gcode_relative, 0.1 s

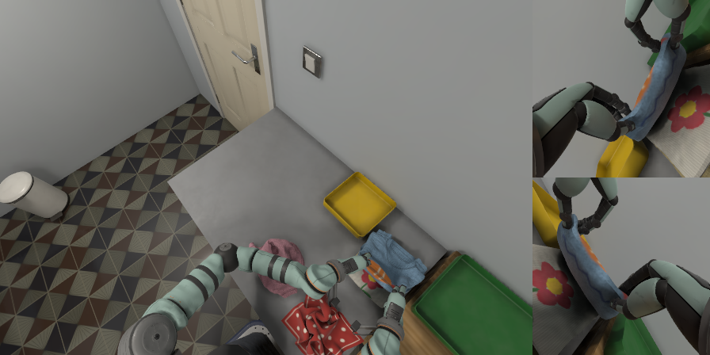R 634 -81 112, 54 0 -84, 79 35 51, 3, tips 12 35 103, 14 50 105, 4 50 105. L 634 49 112, 54 0 -84, -79 33 -51, 3, tips 15 -33 104, 22 -47 105, 5 -50 106. Base. Camera 374 69 983, 23 42 -88, 77 -63 -11

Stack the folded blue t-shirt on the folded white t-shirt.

T1 G91 G1 X-4.4 Y-0.2 Z-6.3 A0.0 B0.4 C0.0 S0.0
T2 G91 G1 X-4.0 Y-0.1 Z-6.3 A0.0 B0.4 C0.1 S0.0
